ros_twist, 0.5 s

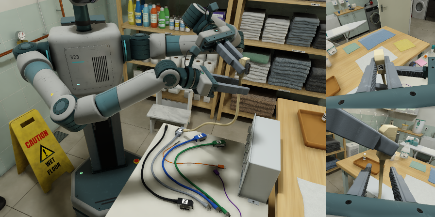R 568 476 422, 11 96 -26, 99 -11 2, 45. L 567 469 490, 86 32 -40, 34 -94 -1, 19. Camera 1144 30 821, -77 24 -59, 29 96 1

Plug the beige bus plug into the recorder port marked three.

right_twist: {linear: {x: -0.039, y: 0.016, z: -0.167}, angular: {x: -0.10, y: 0.62, z: -0.40}}
right_gripper: {position: 0.045}
left_twist: {linear: {x: -0.007, y: 0.020, z: 0.032}, angular: {x: -0.05, y: 0.08, z: 0.11}}
left_gripper: {position: 0.000}
